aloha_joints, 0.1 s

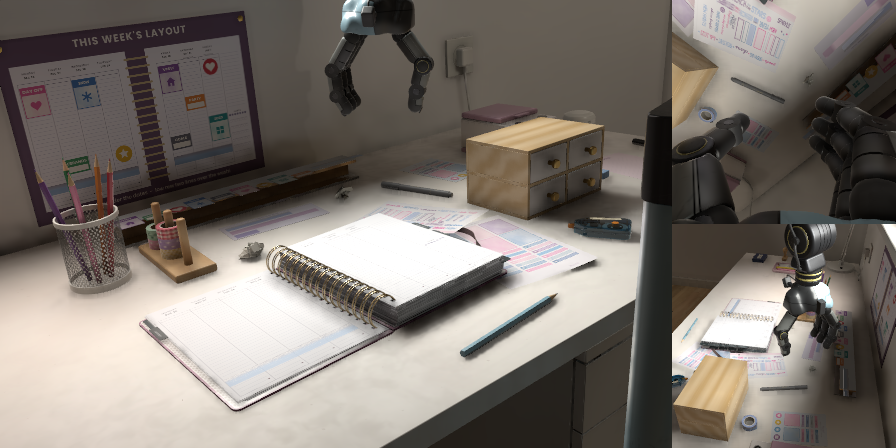R joints 44 67 2 91 2 21 -72, 580 -462 162, 5 3 -100, 90 44 5, 86, tips 0 -60 176, 30 49 178, 0 49 178, -30 49 178. Torso joints 802. Base. Camera -101 385 361, 65 -68 -36, -74 -66 -9
[0.775, 1.166, 0.039, 1.589, 0.041, 0.371, -1.251, 0.56, 0.000, -0.060, 0.176, 0.030, 0.049, 0.178, 0.000, 0.049, 0.178, -0.030, 0.049, 0.178, 0.802, 0.000, 0.000, 0.000]

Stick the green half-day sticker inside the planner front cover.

[0.692, 1.225, -0.015, 1.496, 0.179, 0.377, -1.107, 0.48, 0.000, -0.050, 0.176, 0.030, 0.045, 0.178, 0.000, 0.045, 0.178, -0.030, 0.045, 0.178, 0.801, 0.000, 0.000, 0.000]
